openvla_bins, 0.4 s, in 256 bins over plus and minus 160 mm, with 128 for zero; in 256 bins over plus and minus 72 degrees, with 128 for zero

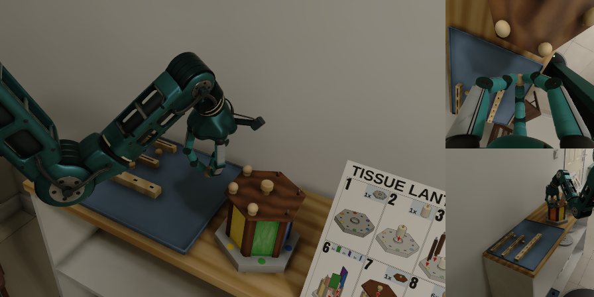R -29 40 796, -7 82 57, -57 44 -70, 11, tips 0 -13 151, 12 7 151, -13 7 151. Base. Camera 668, 8 -82 -57

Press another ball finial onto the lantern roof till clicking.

210 106 126 127 139 137 59 128 128 128 128 128 128 128 128 128 128 128 128
